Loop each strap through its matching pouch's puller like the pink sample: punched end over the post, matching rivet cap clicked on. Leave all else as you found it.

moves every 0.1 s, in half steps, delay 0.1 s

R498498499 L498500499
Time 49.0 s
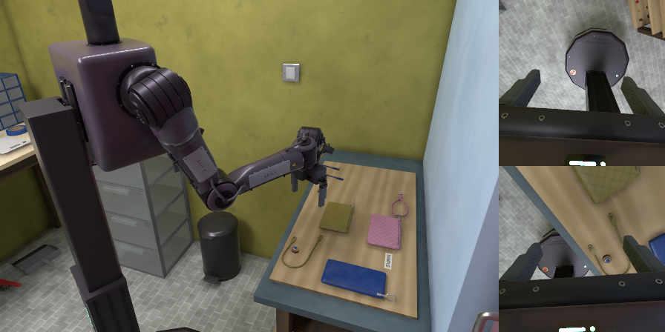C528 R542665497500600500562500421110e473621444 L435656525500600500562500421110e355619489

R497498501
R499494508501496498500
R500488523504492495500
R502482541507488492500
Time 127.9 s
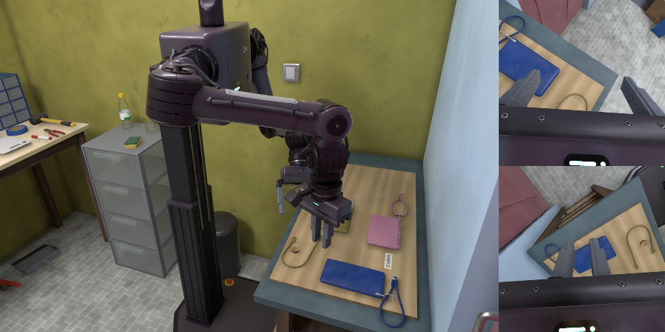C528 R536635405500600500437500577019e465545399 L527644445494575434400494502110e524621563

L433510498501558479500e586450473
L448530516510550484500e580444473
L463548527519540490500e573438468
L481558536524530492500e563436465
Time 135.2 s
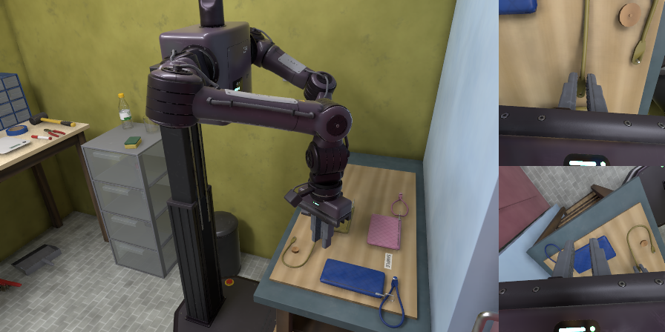C528 R536635405500600500437500577019e465545399 L549687480500600500417500556012e557582545

L474400514500558500500
L469396515500568500500e528426506
L467394516500572500500
L466394518502574501500
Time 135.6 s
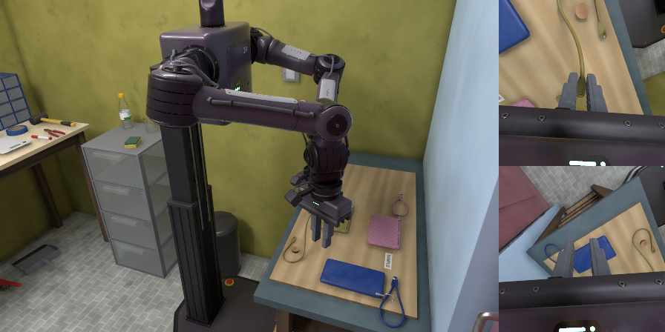C528 R536635405500600500437500577019e465545399 L543664482500600499454501589012e564567548

L469394517502574501500e510404497
L469394517500574500500e501380492
L469394515500572500500e491378495
L471394515502572501500e483388500
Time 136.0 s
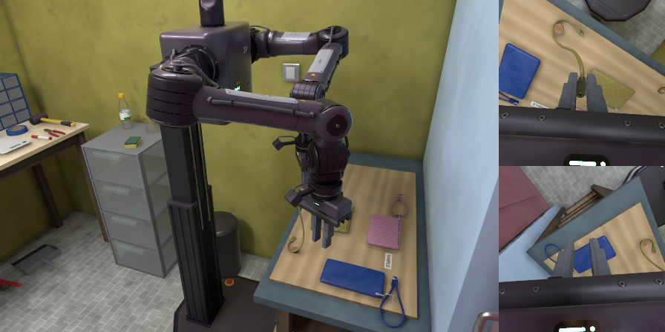C528 R536635405500600500437500578019e465545399 L536641486500600499509501600012e565543548

L476394513502572501500e481402510
L484396509500572500500e481420517
L489404507499566502500e483434519
L494418504501556503500
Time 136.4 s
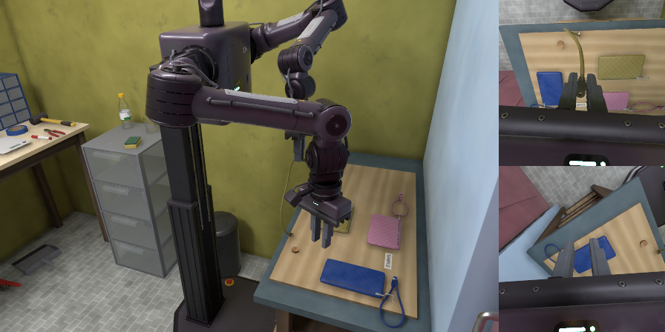C528 R536635405500600500437500578019e465545399 L532618487500600500559500581012e561523552

L497440503500542500500
L497460501500528500500e483466507
L497480501e487476502
L499494502500502500500
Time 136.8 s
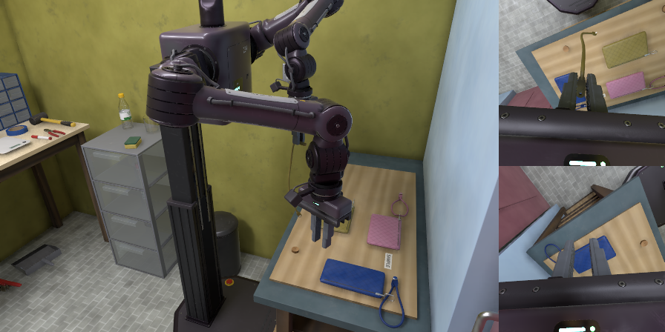C528 R536635405500600500437500577019e465545399 L532609487499600500576500565012e558516554

hold
hold
hold
hold
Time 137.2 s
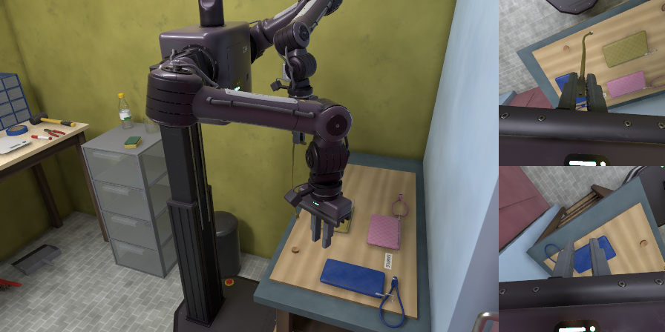C528 R536635405500600500437500578019e465545399 L533609487500600500576500565012e558515554

L497498503
hold
hold
hold
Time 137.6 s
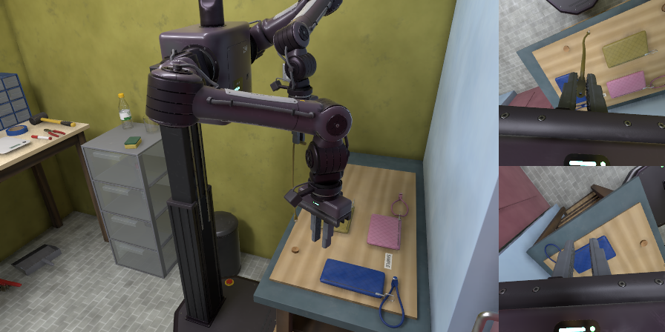C528 R536635405500600500437500577019e465545399 L532609487500600500576500565012e558515554

hold
hold
hold
hold
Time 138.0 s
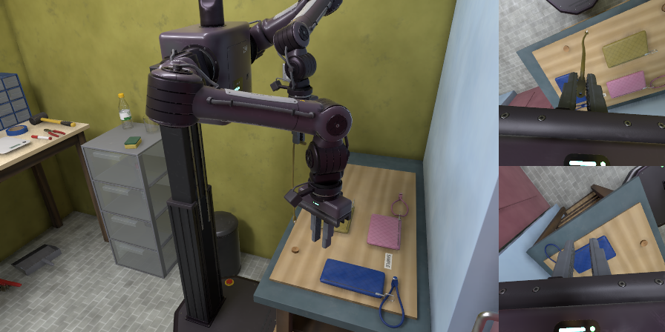C528 R536635405500600500437500578019e465545399 L532609487500600500576500565012e558515554

hold
hold
hold
hold
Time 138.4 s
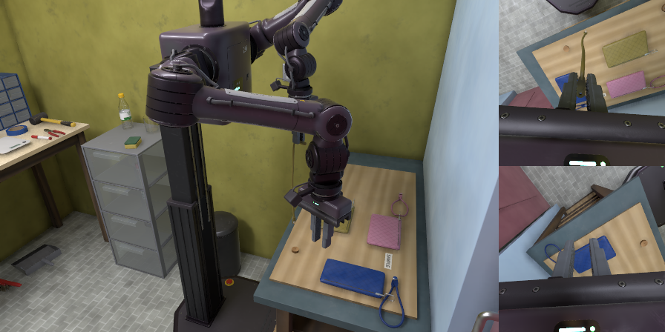C528 R536635405500600500437500577019e465545399 L532609487500600500576500565012e558515554

hold
hold
hold
hold
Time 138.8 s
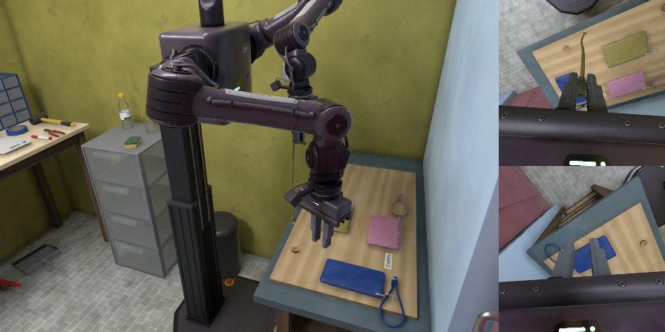C528 R536635405500600500437500577019e465545399 L532609487500600500576500565012e558515554

hold
hold
hold
L503498510500502500500
L508500513
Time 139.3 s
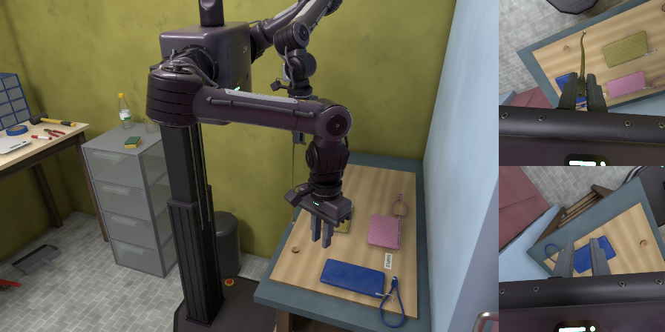C528 R536635405500600500437500577019e465545399 L532609487500600500576500565012e558515554

L515500522500504500500
L523500531500508500500
L532498541500510500500
L540498550500510500500
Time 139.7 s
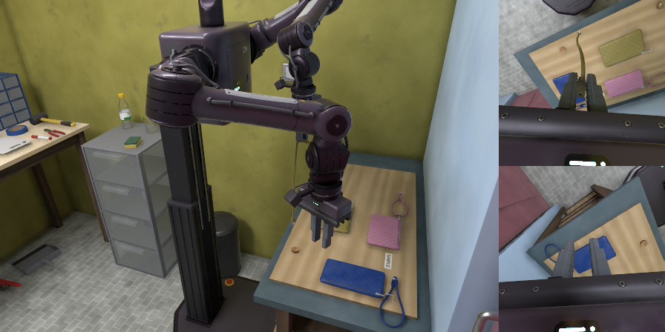C528 R536635405500600500437500578019e465545399 L537609492500600500579500562012e560515561

L547500559500514500500
L554500568500516500500
L566500578500518500500
L573500587501520498500e498498589
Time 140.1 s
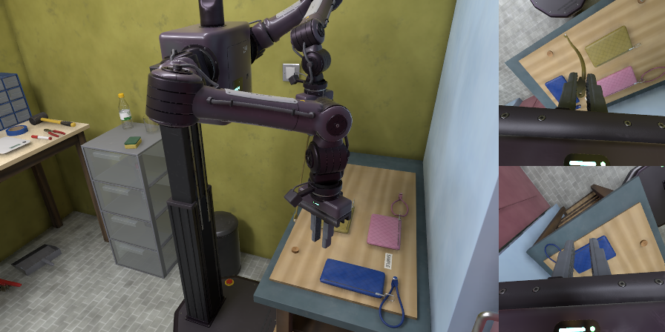C528 R536635405500600500437500577019e465545399 L549609505499600500585501553012e562515578

L579500596501522498500e491498592
L584500599500524500500e486506593
L584500599500524500500e483510583
L586500600501524498500
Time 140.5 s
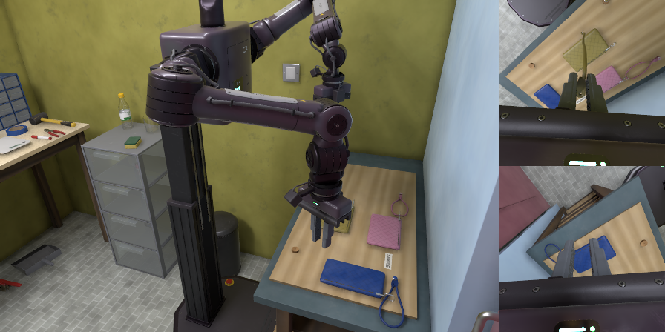C528 R536635405500600500437500577019e465545399 L567610526499600500593501537012e559516600

L586500600501524498500
L586500600501524498500
L586500600503526499500e482510545
L586500600503526499500e485506531
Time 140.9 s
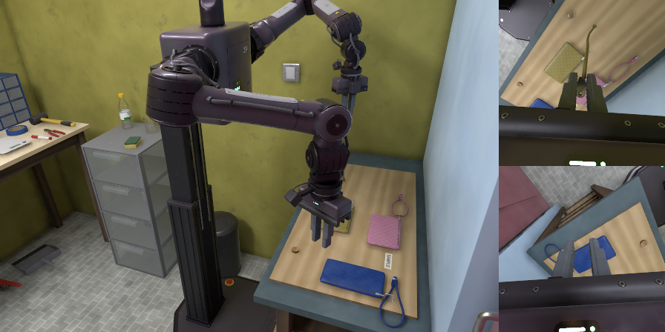C528 R536635405500600500437500578019e465545399 L586610548500600500598501520012e554520614

L581498594501524498500e488506523
L575498588501522498500
L568498579501520498500
L560500570501518498500
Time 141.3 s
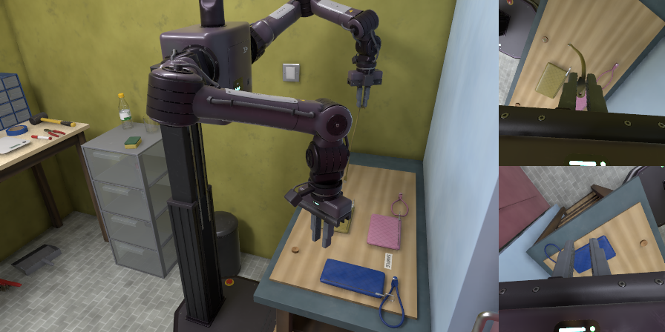C528 R536635405500600500437500577019e465545399 L604610568500600500600500502012e552522619

L551500558503514499500e512510491
L542498549502512501500e514512490
L533498539500510500500
L525498530501508498500
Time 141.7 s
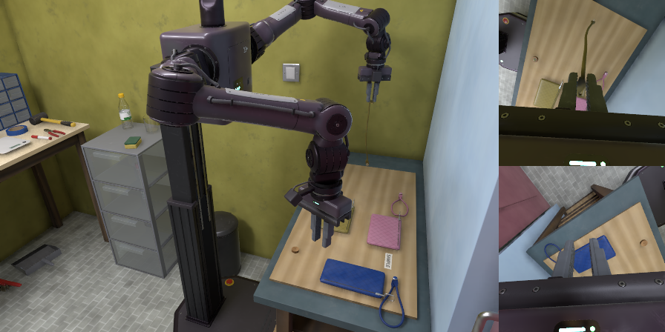C528 R536635405500600500437500577019e465545399 L615610581499600500600501491012e553524619

L516498521501506498500
L505500510
L490510499
L476524485
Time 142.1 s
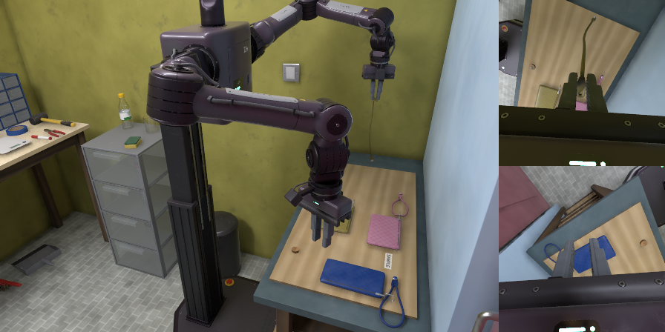C528 R536635405500600500437500577019e465545399 L619611585500600500599500488012e553524619

L461538471
L449550463e505530510
L444556459e507536511
L441560458e510542508
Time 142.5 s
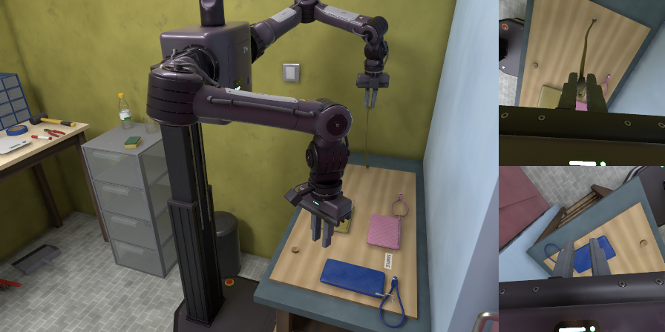C528 R536635405500600500437500578019e465545399 L610621578500600501599500488012e553530622

L441562456
L441564458
L443562457e516532491
L445564457e520538486
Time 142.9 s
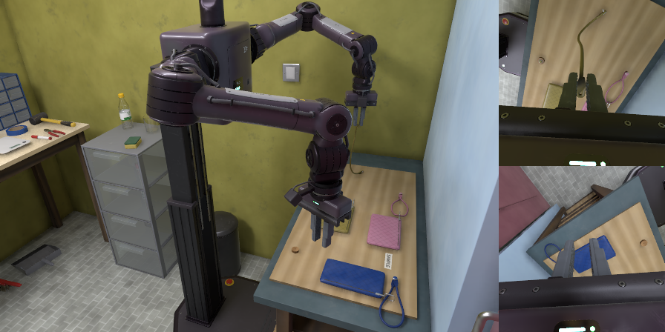C528 R536635405500600500437500577019e465545399 L597635568500600501599500488012e556538622

L444568459e521542482
L446568460e523542478
L448568462e522546474
L450570461e524544468
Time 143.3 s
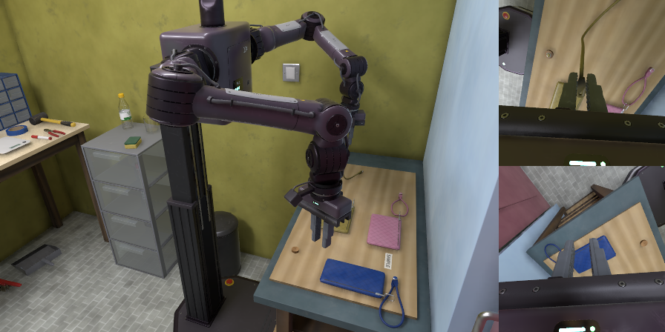C528 R536635405500600500437500578019e465545399 L586650559500600501599500488012e560547618

L452572462
L455572461500494500500
L462576457500480500500
L475574455498464499500
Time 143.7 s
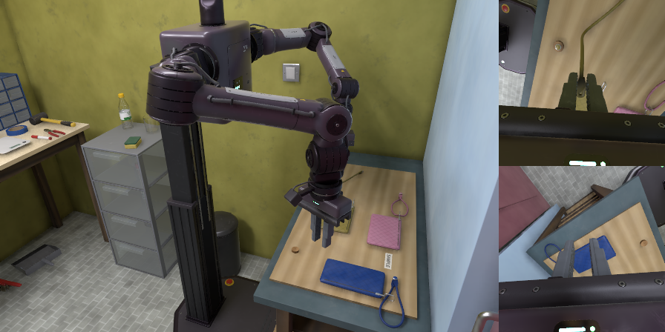C528 R536635405500600500437500578019e465544399 L575667550500600501600500492012e565557608

L490570456498448499500
L501564460498434499500
L506548470500428500500
L509534480500426500500
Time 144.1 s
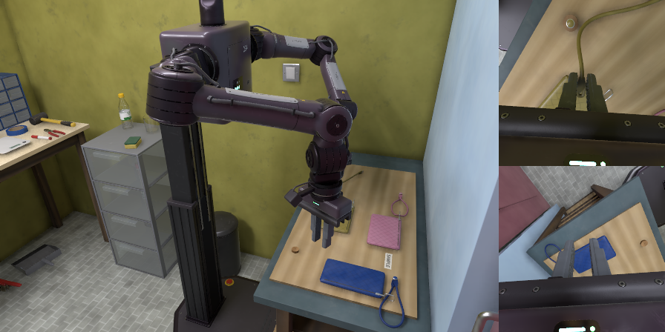C528 R536635405500600500437500577019e465544399 L574682540499600500594500535012e567568598

L512524485498426499500
L513520488498428499500e500524483
L513516492501436498500
L512512491501446498500
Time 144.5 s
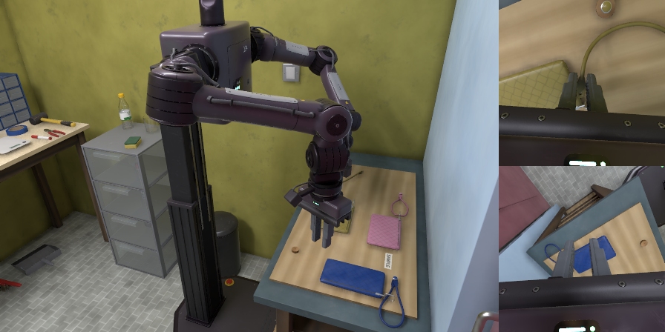C528 R536635405500600500437500577019e465545399 L577688536500600500557500582012e567574595

L506508494500460500500
L503504499500474500500
L500500500500488500500
hold
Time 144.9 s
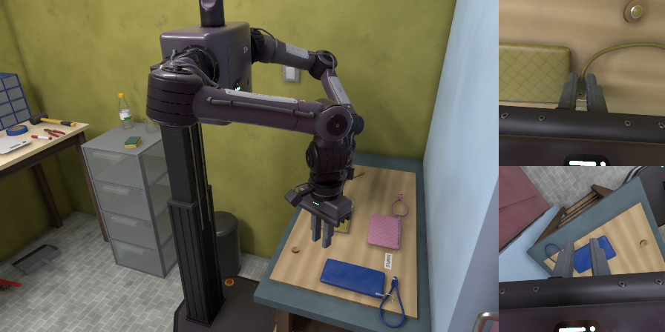C528 R536635405500600500437500578019e465545399 L579690534500600500538500593012e566577594

hold
L509508503498500499500
L520518503
L522518499
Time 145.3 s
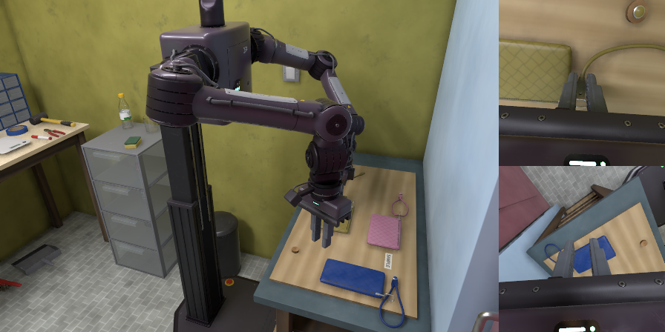C528 R536635405500600500437500578019e465545399 L580691535500600500537500593012e566577593

L517514493
L516510491
L515506493
L515504495
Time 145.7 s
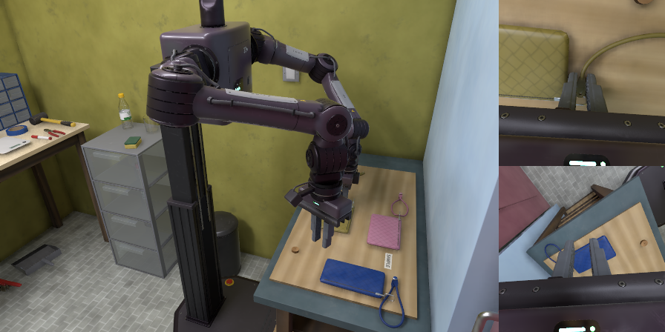C528 R536635405500600500437500577019e465545399 L585694533500600500537500593012e566579589

L514504496
L511504498
L511504498500502500510
L506502500500502500506
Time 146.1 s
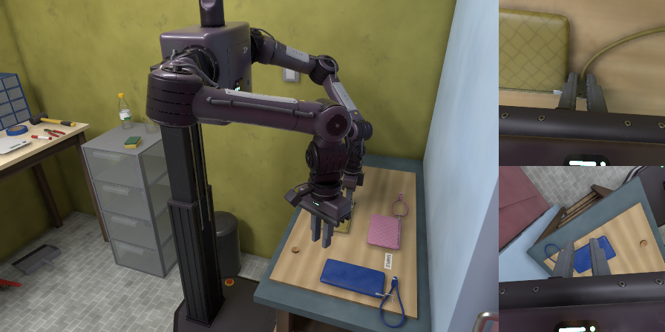C528 R536635405500600500437500577019e465545399 L588695532500600500538500593012e566580587

hold
hold
hold
hold
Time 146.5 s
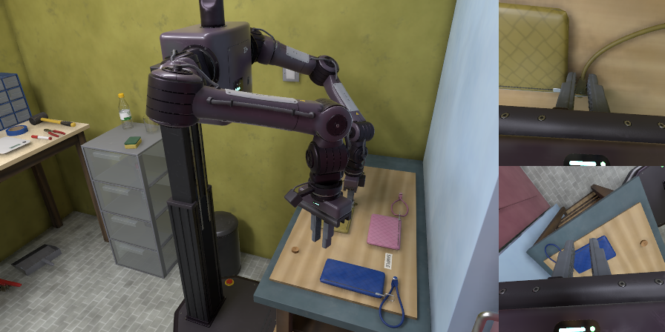C528 R536635405500600500437500577019e465545399 L588696531500600500538500592021e566580586

L499496502
L497480501
L500466500
L512464496
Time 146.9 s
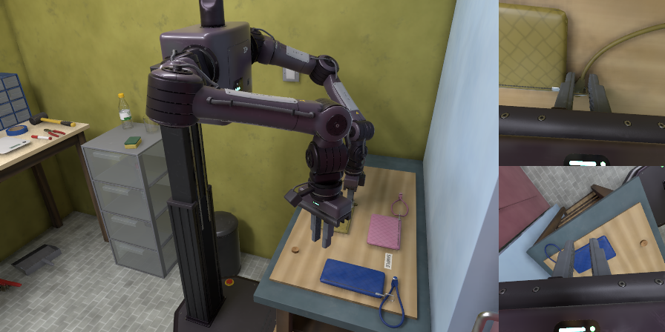C528 R536635405500600500437500578019e465545399 L588693531500600500538500592018e567578588

L524472493
L527484490
L524494492
L512500496
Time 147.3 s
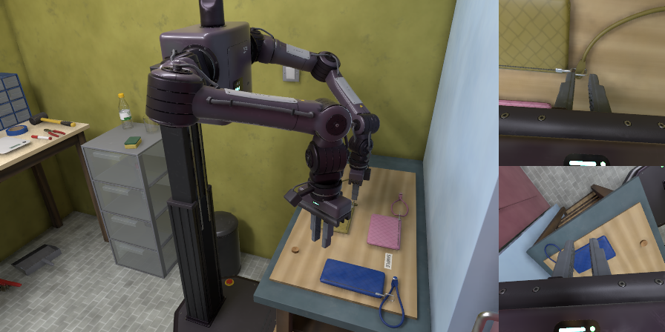C528 R536635405500600500437500577019e465545399 L593688529500600500538500592018e568576585

hold
hold
hold
hold
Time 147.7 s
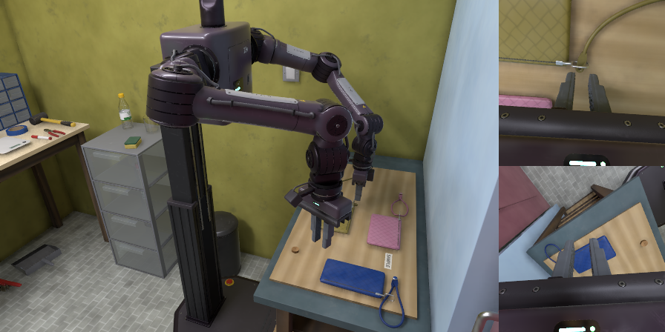C528 R536635405500600500437500577019e465545399 L595688529500600500538500592018e568576584

L500508500500510500500
L499518496500520500500
L497522497498518499500
L498522499498510499500
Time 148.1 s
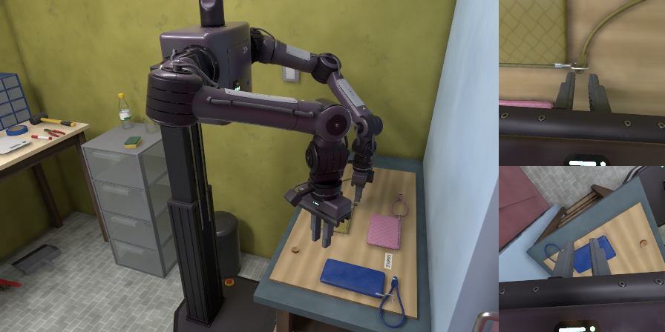C528 R536635405500600500437500577019e465545399 L595691528500600500547500588018e567578582

L499520502
L499518502
hold
L496506505
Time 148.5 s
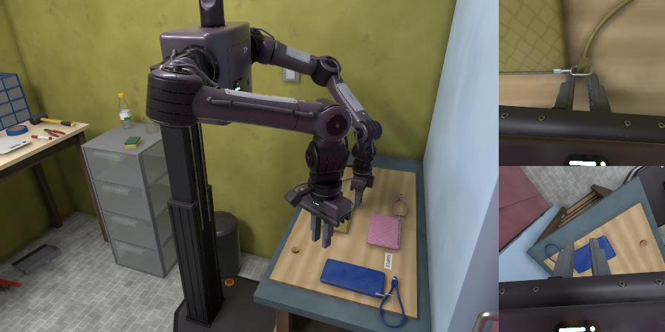C528 R536635405500600500437500577019e465545399 L595696528499600499549501587018e567580580

hold
L499498502500500500482
hold
hold
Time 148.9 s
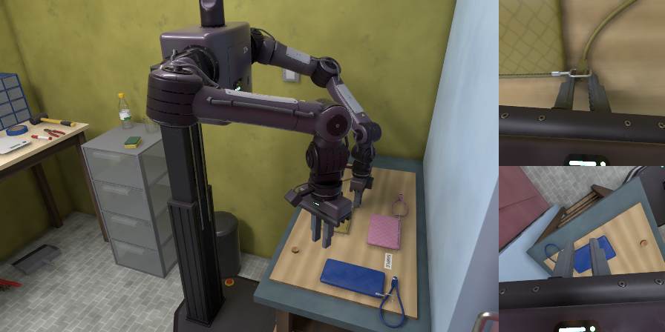C528 R536635405500600500437500577019e465545399 L595696528499600499549501587018e567580580

hold
hold
hold
hold
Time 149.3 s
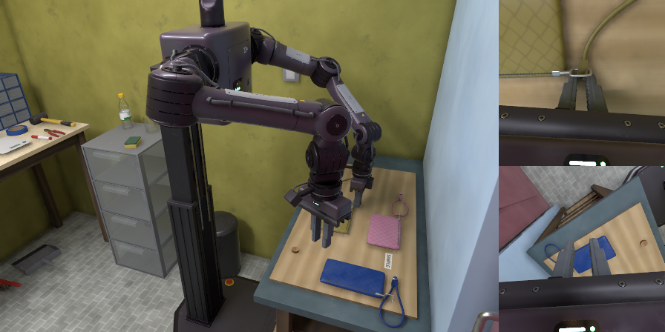C528 R536635405500600500437500578019e465545399 L595696528499600499549501587012e567580580

hold
L515492495500490500500
L532486488500480500500
L536474487500476500500
L534458489500474500500
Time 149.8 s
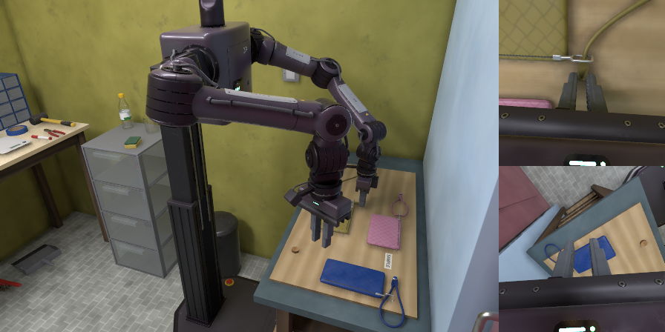C528 R536635405500600500437500578019e465545399 L601693525499600499538501592012e567580577

L531436490501470498500
L529420491500464500500
L533414490500458500500
L541416487500452500500
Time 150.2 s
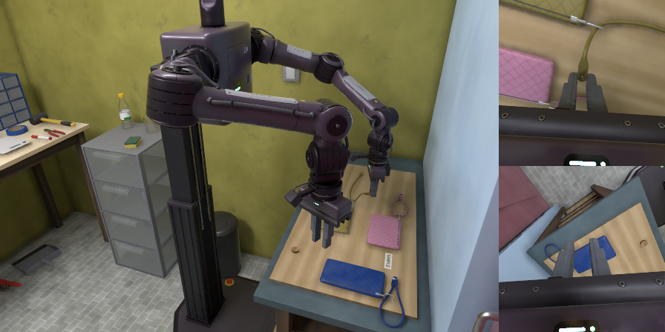C528 R536635405500600500437500577019e465545399 L608677522500600499511501599012e569573577

L549418481500446500500
L549426481500440500500
L536444500500434500500
L517466525500428500500
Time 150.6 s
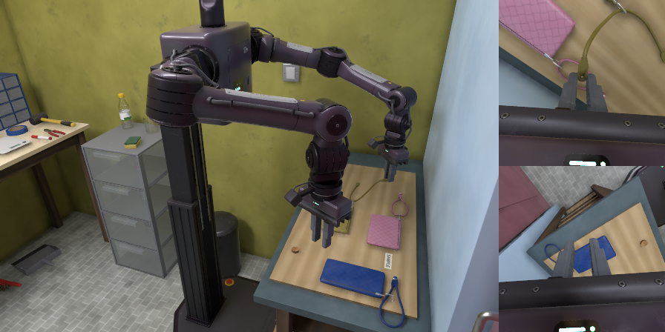C528 R536635405500600500437500578019e465545399 L619661519500600500466500594012e570568571

L491496556500426500500
L470522579499426502500e494518578
L463536582497424501500e488526583
L460542573500424500500e482532568
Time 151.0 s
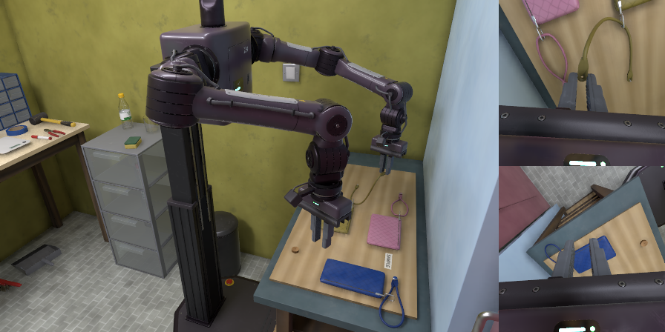C528 R536635405500600500437500577019e465545399 L615664533500600499420501560012e569572588

L458550559500424500500e481532553
L460556547500424500500
L461556539500430500500
L463552532500438500500
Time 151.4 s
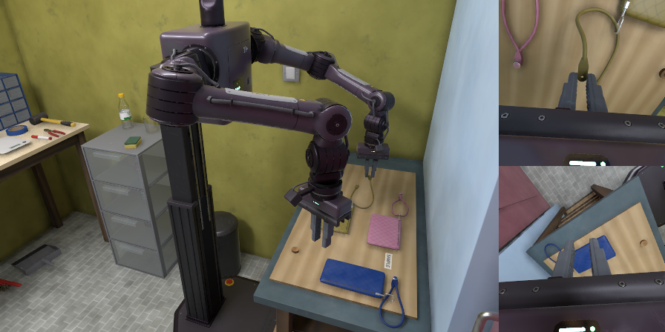C528 R536635405500600500437500578019e465545399 L606676544501600500400501507012e564579599

L472540524500454500500
L481526517498470499500
L490512509500484500500
L497502503
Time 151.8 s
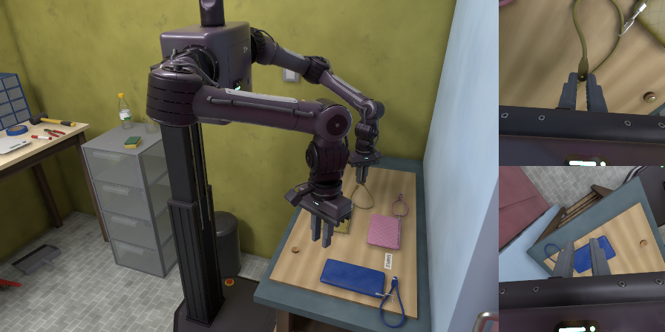C528 R536635405500600500437500577019e465545399 L602683548501600500402501481012e561583602

hold
hold
hold
hold
L501506522498516499500
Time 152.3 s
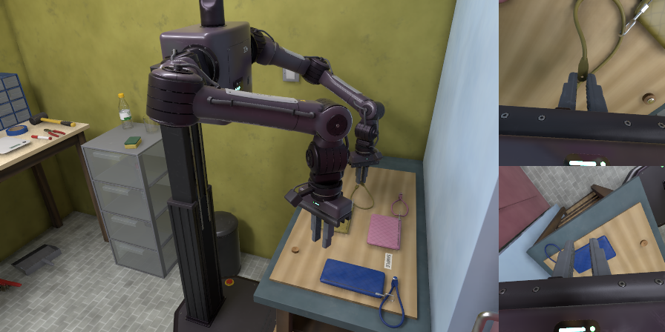C528 R536635405500600500437500577019e465545399 L602683548500600501402501481012e561583602

L504514544498534499500
L507520558500542500500
L507522558500544500500
L506522544500534500500
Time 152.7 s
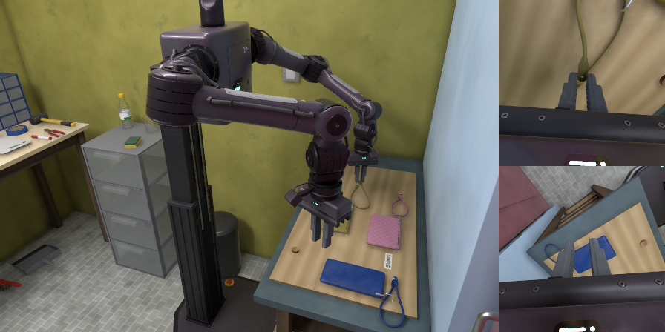C528 R536635405500600500437500577019e465545399 L603687557500600500400500507012e559582607

L503518527500520500500
L500510513500510500500
hold
hold
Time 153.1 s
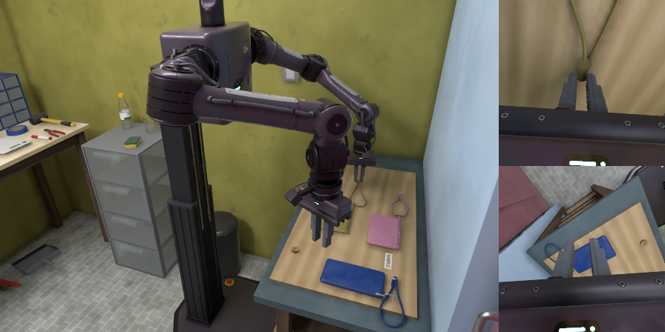C528 R536635405500600500437500578019e465545399 L604690562500600500402500521012e559582608

hold
hold
hold
L500504506
L500510511
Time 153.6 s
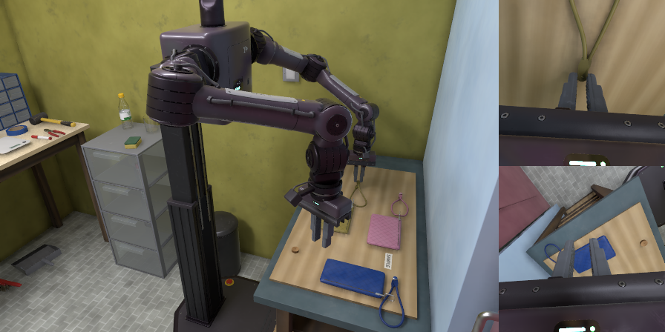C528 R536635405500600500437500577019e465545399 L604690562500600500402500521012e559582608

L500512511
L499510508
hold
hold
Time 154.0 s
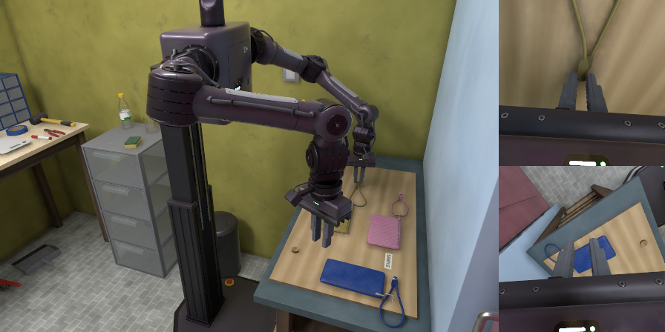C528 R536635405500600500437500577019e465545399 L605693564500600500402500521012e559583608

hold
L498500499
L498502499
L498504499
L498504499
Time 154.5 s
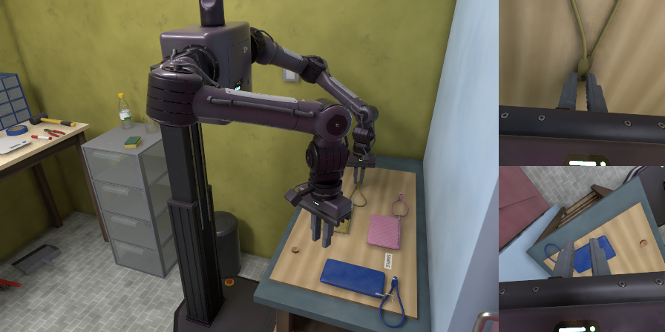C528 R536635405500600500437500577019e465545399 L605693564500600500402500521012e559583607

L496504501
L496502501
L497500501
hold
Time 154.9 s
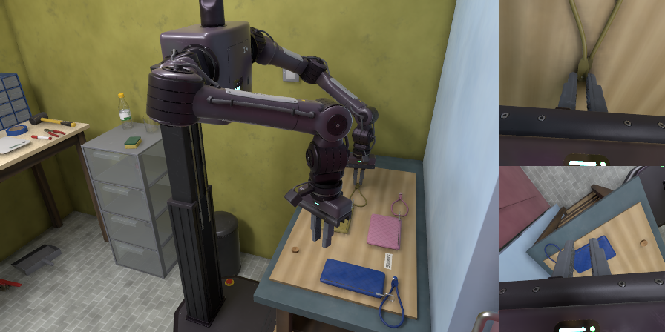C528 R536635405500600500437500577019e465545399 L605694564500600500402500521012e559584607

hold
L497502501
L497504501
L497506501
L497506501
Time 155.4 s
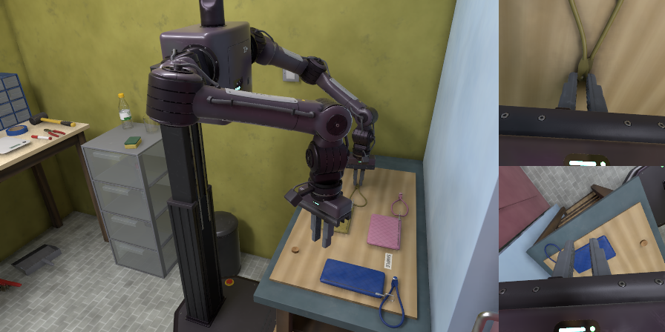C528 R536635405500600500437500577019e465545399 L605695564500600500402500521012e559584606

L497508501
L497512501
L497516501
L497520501
